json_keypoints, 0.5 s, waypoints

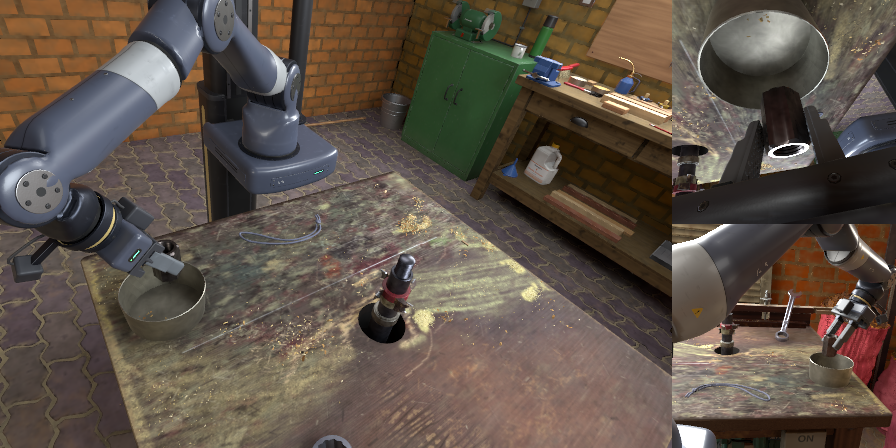R 401 -391 111, -14 56 -82, -97 -25 0, 40. Camera 822 -488 529, -54 57 -62, 62 77 16
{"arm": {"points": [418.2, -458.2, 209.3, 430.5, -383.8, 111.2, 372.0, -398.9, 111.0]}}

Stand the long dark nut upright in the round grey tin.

{"arm": {"points": [420.8, -450.7, 152.3, 414.0, -381.1, 54.2, 393.7, -386.4, 54.1]}}
